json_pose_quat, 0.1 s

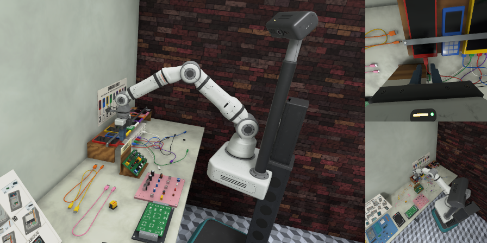R 646 274 939, -1 0 -100, 32 -95 0, 22. Base. Camera -156 1207 1549, 40 -84 -37, -87 -47 12
{"arm": {"position": [0.646, 0.274, 0.939], "rotation": [0.001, -0.987, -0.160, 0.007], "gripper": 0.022}, "base": [0.000, 0.000, 0.000]}

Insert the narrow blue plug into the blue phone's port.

{"arm": {"position": [0.638, 0.249, 0.985], "rotation": [0.001, -0.993, -0.117, 0.003]}}
